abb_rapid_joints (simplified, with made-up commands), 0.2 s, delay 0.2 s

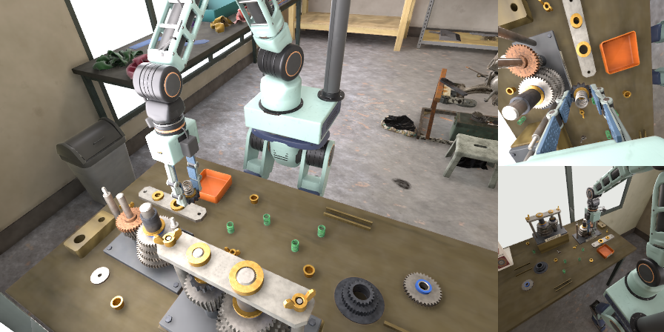R joints 17 23 17 107 -9 51 -87, 491 -31 142, 0 0 -100, -100 -1 0, 45. Torso joints 405. Base. Camera 855 392 649, -64 -42 -64, -50 87 -7
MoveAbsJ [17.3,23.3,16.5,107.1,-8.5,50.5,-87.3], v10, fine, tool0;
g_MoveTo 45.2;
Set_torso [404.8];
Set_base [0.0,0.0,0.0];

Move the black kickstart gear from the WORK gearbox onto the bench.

MoveAbsJ [14.7,24.3,16.2,114.7,-9.9,42.2,-83.1], v200, fine, tool0;
g_MoveTo 35.9;
Set_base [0.0,0.1,0.0];
